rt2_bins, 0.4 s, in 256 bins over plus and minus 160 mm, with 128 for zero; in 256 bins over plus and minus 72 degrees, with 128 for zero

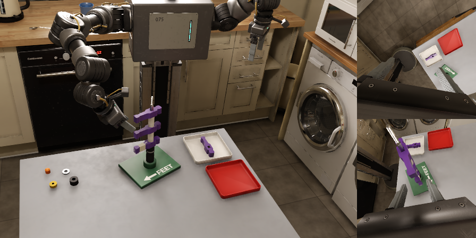R 594 -249 265, -24 59 -77, 95 30 -7, 50. L 401 279 428, 0 0 -100, 78 -63 0, 110. Camera 1638 -355 1050, -78 22 -58, 22 97 7

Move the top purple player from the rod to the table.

0 110 164 161 144 128 144 138 128 128 128 128 128 128 0
